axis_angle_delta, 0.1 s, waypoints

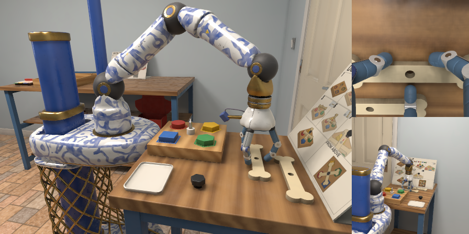R 576 -100 20, 0 0 -100, 47 88 0, 54, tips 0 -35 147, 30 18 147, -30 18 147. Base. Camera 524 -727 336, -26 91 -31, 96 27 -2

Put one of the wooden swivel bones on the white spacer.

position: 0.0 0.0 -0.4; rotation: -0.30 -0.95 -0.11 0.1; gripper: 5.3; thumb: 0.0 0.0 0.0; index: 0.1 0.0 0.0; middle: 0.0 0.0 0.0
base: 0.0 0.0 0.0
